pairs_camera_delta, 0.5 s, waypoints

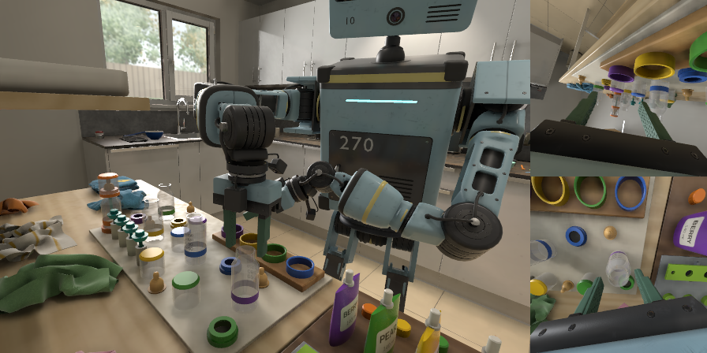R -35 122 501, -3 97 24, 88 14 -45, 55. L -34 91 754, -86 42 29, -21 23 -95, 72. Base. Camera 380, 3 -97 -25

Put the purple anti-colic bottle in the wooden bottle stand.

R: position x=-1 y=+13 z=+4 rotation rx=+0.0 ry=+0.1 rz=+0.1 grip=-26 | L: position x=+0 y=+0 z=+0 | base forward=+0 left=+0 turn_left=+0.0
